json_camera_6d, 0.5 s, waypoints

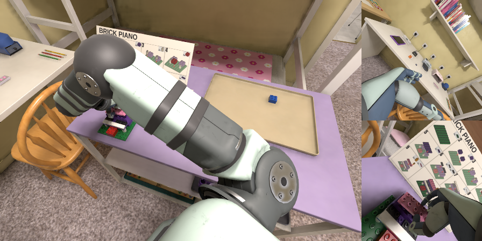R -252 -37 674, 0 60 80, 32 -76 57, 16, tips 14 19 91, 14 58 92, 6 38 53, -9 36 47. L -506 168 287, -16 -84 52, 94 -28 -18, 81, tips 13 10 103, 18 -89 104, 3 -89 105, -11 -90 102. Base. Head -47 53. Camera 589, 0 -60 -80
{"right": {"position": [-0.252, -0.037, 0.674], "rotation": [-0.947, -0.257, 0.191, 0.320, -0.755, 0.572], "gripper": 0.016, "thumb": [0.014, 0.019, 0.091], "index": [0.014, 0.058, 0.092], "middle": [0.006, 0.038, 0.053], "ring": [-0.009, 0.036, 0.047]}, "left": {"position": [-0.506, 0.168, 0.287], "rotation": [-0.294, -0.462, -0.836, 0.943, -0.283, -0.175], "gripper": 0.081, "thumb": [0.013, 0.010, 0.103], "index": [0.018, -0.089, 0.104], "middle": [0.003, -0.089, 0.105], "ring": [-0.011, -0.090, 0.102]}, "base": [0.000, 0.000, 0.000], "head": [-0.827, 0.928]}

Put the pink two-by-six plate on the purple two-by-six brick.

{"right": {"position": [-0.252, -0.035, 0.675], "rotation": [-0.945, -0.310, 0.101, 0.312, -0.771, 0.556], "gripper": 0.001, "thumb": [0.014, 0.023, 0.088], "index": [0.015, 0.051, 0.089], "middle": [0.006, 0.038, 0.053], "ring": [-0.009, 0.036, 0.047]}, "left": {"position": [-0.505, 0.168, 0.287], "rotation": [-0.293, -0.463, -0.837, 0.943, -0.282, -0.174], "gripper": 0.081, "thumb": [0.013, 0.010, 0.103], "index": [0.018, -0.089, 0.104], "middle": [0.003, -0.089, 0.105], "ring": [-0.011, -0.090, 0.102]}, "base": [0.000, 0.000, 0.000], "head": [-0.825, 0.928]}
